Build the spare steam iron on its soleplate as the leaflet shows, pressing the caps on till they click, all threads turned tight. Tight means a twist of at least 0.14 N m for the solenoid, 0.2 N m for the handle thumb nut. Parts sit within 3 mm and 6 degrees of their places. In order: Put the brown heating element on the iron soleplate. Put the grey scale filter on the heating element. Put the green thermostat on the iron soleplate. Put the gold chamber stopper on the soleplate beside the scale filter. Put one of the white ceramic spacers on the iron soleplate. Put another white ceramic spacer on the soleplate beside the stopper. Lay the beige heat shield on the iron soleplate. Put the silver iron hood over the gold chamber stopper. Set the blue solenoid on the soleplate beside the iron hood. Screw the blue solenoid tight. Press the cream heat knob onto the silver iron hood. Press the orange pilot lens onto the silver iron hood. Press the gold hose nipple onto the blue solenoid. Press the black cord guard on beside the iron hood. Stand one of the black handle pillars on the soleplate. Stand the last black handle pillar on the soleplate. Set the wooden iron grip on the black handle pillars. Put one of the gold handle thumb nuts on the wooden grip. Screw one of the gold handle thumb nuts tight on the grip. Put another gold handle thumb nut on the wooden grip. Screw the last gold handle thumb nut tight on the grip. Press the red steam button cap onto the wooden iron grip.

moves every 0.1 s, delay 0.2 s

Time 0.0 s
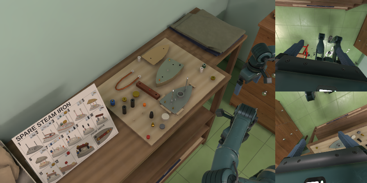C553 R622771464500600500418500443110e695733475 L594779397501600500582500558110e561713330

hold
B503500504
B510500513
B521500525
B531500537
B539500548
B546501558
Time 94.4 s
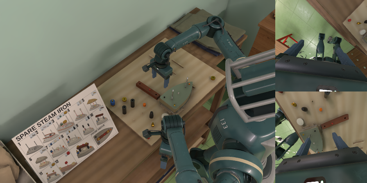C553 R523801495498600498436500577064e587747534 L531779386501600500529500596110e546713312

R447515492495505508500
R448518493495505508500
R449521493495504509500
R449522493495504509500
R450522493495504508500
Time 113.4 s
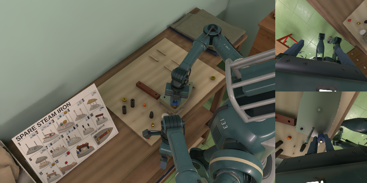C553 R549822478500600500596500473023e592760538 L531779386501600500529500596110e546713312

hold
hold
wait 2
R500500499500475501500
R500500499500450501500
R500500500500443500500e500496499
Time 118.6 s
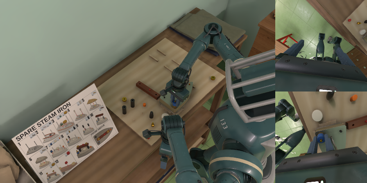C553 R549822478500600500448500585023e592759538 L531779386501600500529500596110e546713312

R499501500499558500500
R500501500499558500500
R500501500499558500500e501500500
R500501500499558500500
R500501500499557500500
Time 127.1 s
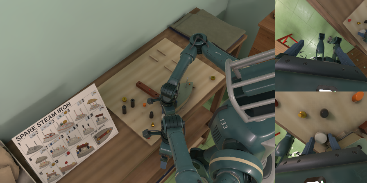C553 R537837467500600500473500596039e576768529 L531779386501600500529500596110e546713312

hold
R500493500
R500484500
R500471500
R501461500
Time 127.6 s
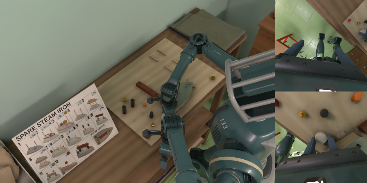C553 R537834467500600500473500596038e577766529 L531779386501600500529500596110e546713312

R505456502500499500500
R510457505500497500500
R521468511500493499500
R532480517501489499500
R538492522500487500500e541494519
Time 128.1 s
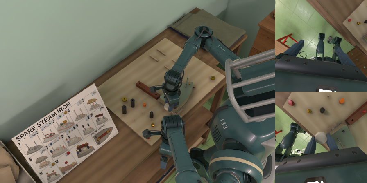C553 R543812469500600500468500595038e582757533 L531779385501600500529500596110e546713312

R540500527500485500500
R532506534500483499500
R520509540500481499500
R509511540501482500500
R502512536501485500500
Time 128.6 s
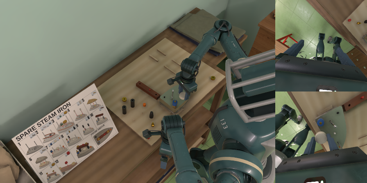C553 R560812486500600500441500581038e610758543 L531779386501600500529500596110e546713312

R499513523501490500500
R499513511500495500500
R499508503
R500503501
hold
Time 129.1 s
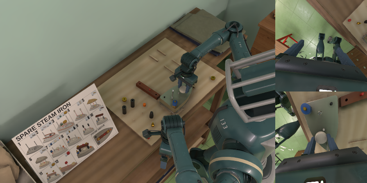C553 R561819497500600500428500570038e619761544 L531779386501600500529500596110e546713312

hold
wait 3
R494501499501500500500
R489503499
R489506499
R491508500
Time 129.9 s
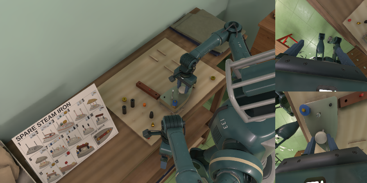C553 R558819497500600501429499570038e616761544 L531779386501600500529500596110e546713312

R494508500
R498507500
R500507500
R500507500
hold
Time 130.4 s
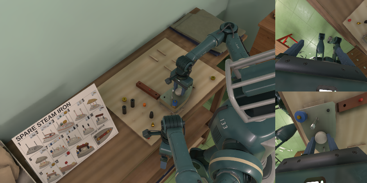C553 R556823497500600501429499570038e614762544 L531779386501600500529500596110e546713312

hold
R500500500
hold
R500501500
R500506500
R500510500
R500512500
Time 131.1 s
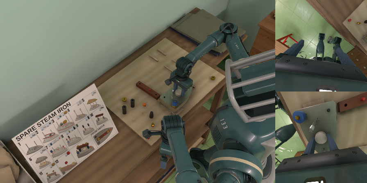C553 R556825497500600501429499570038e614763544 L531779386501600500529500596110e546713312

R500515500500500500500
R500515500
R500515500
hold
hold
hold
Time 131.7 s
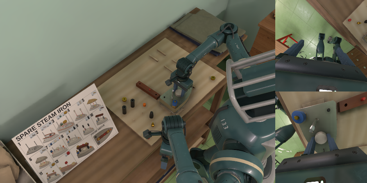C553 R556826497499600502429498570038e614763544 L532779385501600500529500596110e546713312

R500506500e498497500
R500499500
R500498500
hold
hold
hold
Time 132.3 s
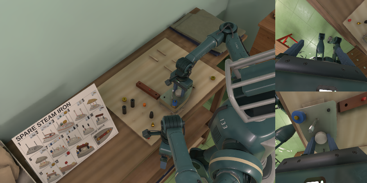C553 R556825497500600501429499570038e613762544 L531779386501600500529500596110e546713312

hold
R500499500500500500510
R500501500500500500509
hold
hold
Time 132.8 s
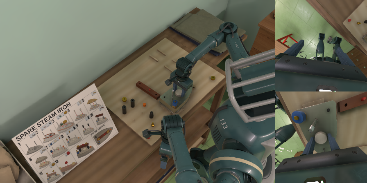C553 R556825497500600502429499570047e613762544 L531779386501600500529500596110e546713312

hold
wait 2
R500492500
R500482500
R500469500
R499460499
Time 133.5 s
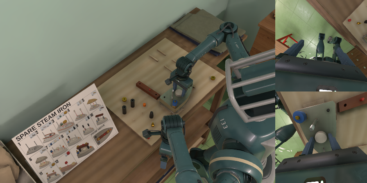C553 R556822497500600501429499570047e614761544 L531779386501600500529500596110e546713312

R494457498499499500500
R487461497498498501500
R478474495498496502500
R473487493498495502487
R476495494498496502500
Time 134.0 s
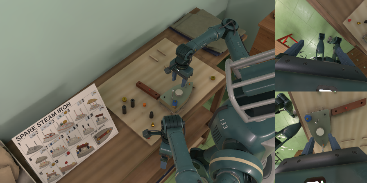C553 R550801496498600499426499567047e609755543 L531779386501600500529500596110e546713312

R481500495498497502500
R476505494497496502500e484497496
R466510492496495503500
R460518490496494503500
R459526489496493503500
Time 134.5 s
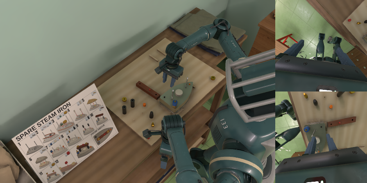C553 R535802492494600493421500561034e598754540 L531779386501600500529500596110e546713312

R460532490495493504500
R462535491495494504500
R468537492496495503500
R476537494498496502500
R487530497499497502500
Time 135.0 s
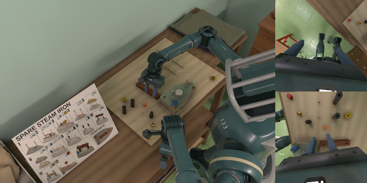C553 R514819486491598484414500551034e583763534 L531779386501600500529500596110e546713312

R495521499
R499511500
hold
R501500500
hold
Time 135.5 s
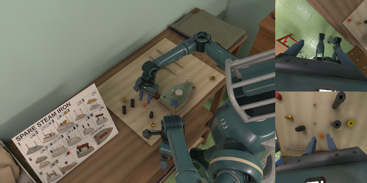C553 R510829485490598483413499549034e581767532 L531779386501600500529500596110e546713312

R500500500
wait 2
R500507500
R500514500
R500517500500500499500
R500515500500500499466
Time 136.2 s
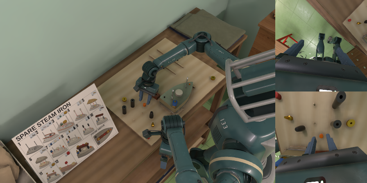C553 R511831485490598483413499549034e581769532 L531779386501600500529500596110e546713312

R500509500
R500504500
hold
hold
hold
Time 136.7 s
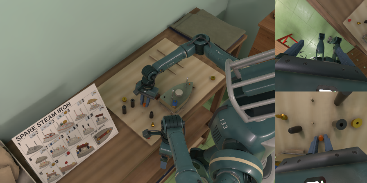C553 R510837485490598483413500549015e580770531 L531779386501600500529500596110e546713312

R501493501
R501485503
R502484508500498500500
R504486513500496500500
R506488516500495500500
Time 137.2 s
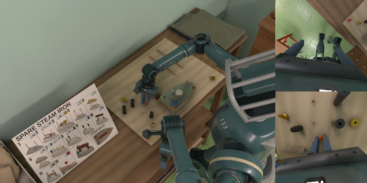C553 R511832486490598482413500548014e581768532 L531779386501600500529500596110e546713312

R508490520500494500500e514493508
R514487527500491500500e521492511
R522484534500488500500e527492513
R531484534500487500500e536492515
R538486531500488500500e541493514
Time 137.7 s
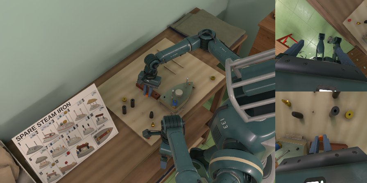C553 R516825498492598481407500536014e592765538 L531779386501600500529500596110e546713312

R543489524500489500500
R547492517500489499500
R550495511501491499500
R551497507500492500500
R552498505500493500500
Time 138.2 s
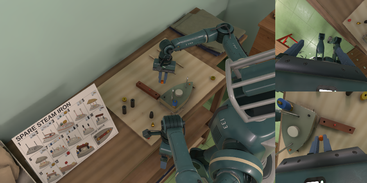C553 R539819512496598480401499514014e616762544 L531779386501600500529500596110e546713312

R551498504500493499500
R545499504500493499500
R536501503500495499500
R523505502500497500500
R512509501
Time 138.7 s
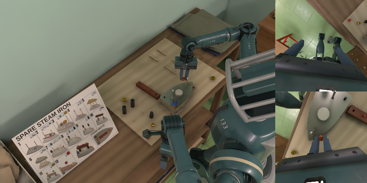C553 R566818515499598481400499501014e642761541 L531779386501600500529500596110e546713312

R504507501
hold
hold
R500500500
hold
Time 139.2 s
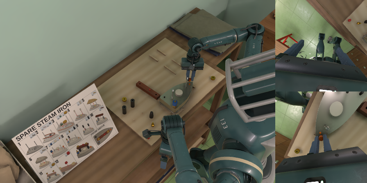C553 R571821516499598481400499499014e645760540 L531779386501600500529500596110e546713312

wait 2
R500501495500499499500
R500503491
R500505492
R501506495499500500500
R501506497
R500506499
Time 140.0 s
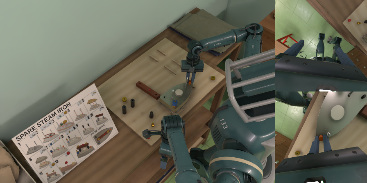C553 R571823512500598480400500498014e644761541 L531779386501600500529500596110e546713312

R500504500
hold
hold
hold
R500505500
R500511499
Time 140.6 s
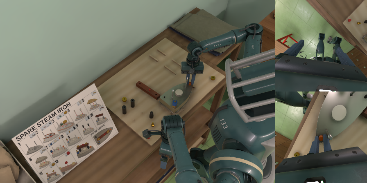C553 R571824512500598480400500498014e644761541 L531779386501600500529500596110e546713312

R500513499
R500515499
R500515499
hold
hold
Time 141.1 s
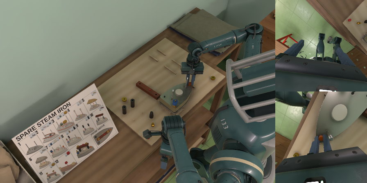C553 R571825512499598480400499498015e644761541 L532779385501600500529500596110e546713312

hold
hold
R500506499
R500499500
R500497500
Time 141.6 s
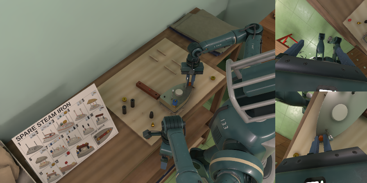C553 R571825512500598480400499498014e644761541 L531779385501600500529500596110e546713312

hold
hold
hold
hold
R500501500500500500510
R500502500500500500508
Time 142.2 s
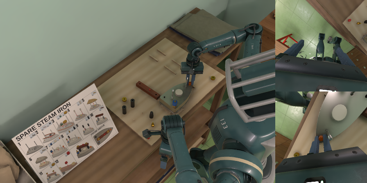C553 R571825512500598480400500498014e643761541 L531779386501600500529500596110e546713312

hold
hold
hold
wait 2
R500492500
R500483500
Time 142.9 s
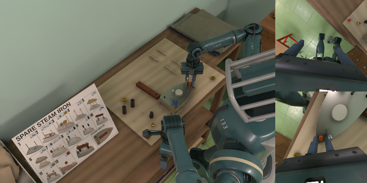C553 R571825512500598480400500498022e643761541 L531779386501600500529500596110e546713312

R500471500
R500462500
R499457499
R496457496500498500500
R489467487501493500500
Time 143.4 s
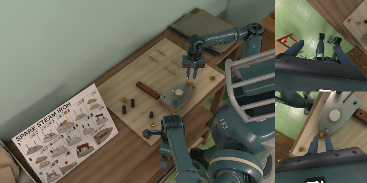C553 R571808512500598480400499498022e644760541 L531779386501600500529500596110e546713312

R481479478502489500511
R474487470503485500500e451493508 Le500500499
R470491465503482501500
R468495464504481501500
R467500463503481501500
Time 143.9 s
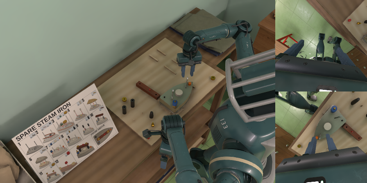C553 R560796499503599485403499475033e622757544 L531779386501600500529500596110e546713312

R467506463503481502500
R468511464503481503500
R469516464503481502500e450499483
R470521466502482502500
R472525468502484503500
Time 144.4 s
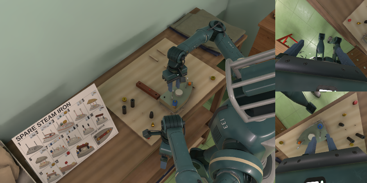C553 R542800478504600493419500442033e590756537 L531779386501600500529500596110e546713312

R473530470502484503500
R474532471502485503500
R474532471502485503500
R476531473502486503500
R479528477501488502500
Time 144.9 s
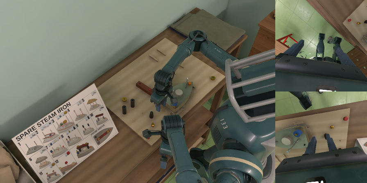C553 R527816461501600499440500420033e569762524 L531779386501600500529500596110e546713312

R486524486501492501500
R493517494
R498509498500499501500
hold
hold
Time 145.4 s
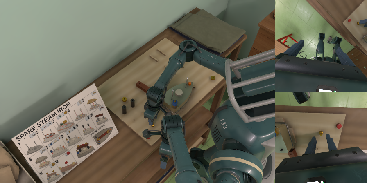C553 R521827454500600501451500413033e562767516 L531779386501600500529500596110e546713312

hold
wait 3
R500505501
R500511501
R500517501500501500500
R500519501
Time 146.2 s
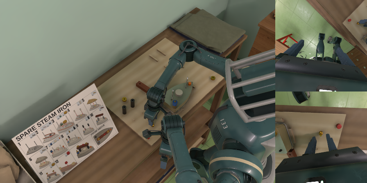C553 R521829454499600501451500413033e562768516 L531779386501600500529500596110e546713312

R500517500
R500513500
R500507500
hold
hold
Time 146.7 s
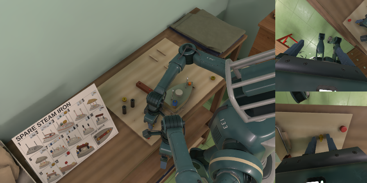C553 R521837454499600501450500413033e563772516 L531779386501600500529500596110e546713312

R500500500500500500466
hold
hold
hold
hold
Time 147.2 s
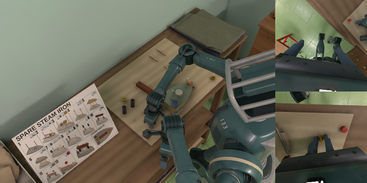C553 R521837454499600501450500413015e563772516 L531779386501600500529500596110e546713312

hold
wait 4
R501492501
R503484503
R511477510
R520473518
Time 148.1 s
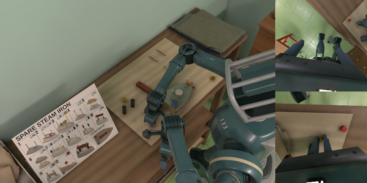C553 R521834455499600501450500413015e563771517 L531779386501600500529500596110e546713312

R527472525
R531472528
R532472529
R530473528e535484524
R525477523e532485519
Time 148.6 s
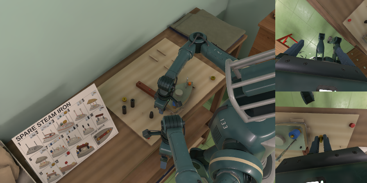C553 R536819469499600500450500413015e578763531 L531779386501600500529500596110e546713312

R520484518500499499500
R513495511
R506504506
R502505502
R500502500
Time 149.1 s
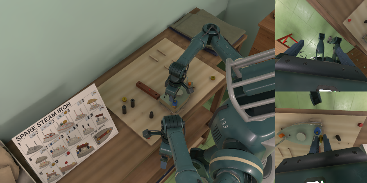C553 R545813477499600500451500413015e590759537 L531779386501600500529500596110e545713312

hold
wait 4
R504502501
R509503501500501500500
R509505501
R506506501
